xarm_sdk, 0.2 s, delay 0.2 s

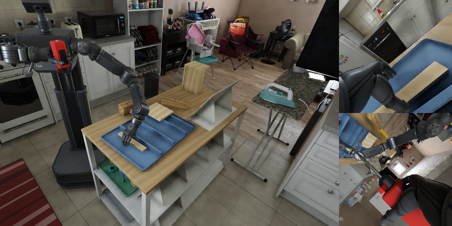R 499 241 1330, 45 89 -2, -89 45 -9, 31, tips 13 -2 106, 22 45 100, 4 38 100, -12 40 99, -24 48 90. L 468 467 836, 0 -1 -100, -70 71 0, 70, tips 13 2 104, 17 -81 105, 3 -80 105, -10 -81 102, -23 -82 89. Base. Camera 1345 529 1646, -81 16 -57, 14 99 7
right.set_servo_cartesian([498.9, 241.5, 1329.7, -101.1, 84.5, -37.7])
right.set_gripper_position(324)
right.move_thumb(12.6, -1.9, 105.6)
right.move_index(21.6, 44.8, 99.9)
right.move_middle(3.8, 38.1, 99.9)
right.move_ring(-12.1, 39.9, 98.9)
right.move_little(-24.0, 48.2, 89.6)
left.set_servo_cartesian([467.8, 467.4, 836.2, -179.9, -0.3, -135.6])
left.set_gripper_position(740)
left.move_thumb(12.7, 2.1, 104.2)
left.move_index(17.3, -80.9, 105.3)
left.move_middle(2.9, -80.4, 105.0)
left.move_ring(-10.4, -81.2, 102.3)
left.move_little(-23.3, -81.7, 89.1)
base.move(0.0, 0.0, 0.0)

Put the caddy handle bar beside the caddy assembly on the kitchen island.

right.set_servo_cartesian([498.6, 241.4, 1330.3, -102.6, 84.4, -39.2])
right.set_gripper_position(162)
right.move_thumb(9.7, 22.8, 107.8)
right.move_index(16.3, 31.6, 92.8)
right.move_middle(4.6, 31.4, 94.8)
right.move_ring(-8.5, 31.6, 93.2)
right.move_little(-20.3, 41.5, 86.5)
left.set_servo_cartesian([467.7, 467.0, 819.0, -180.2, 0.2, -135.7])
left.set_gripper_position(736)
left.move_thumb(12.8, 2.1, 104.2)
left.move_middle(3.0, -80.5, 104.9)
left.move_ring(-10.4, -81.2, 102.2)
left.move_little(-22.8, -81.6, 89.7)
base.move(0.1, 0.0, 0.0)
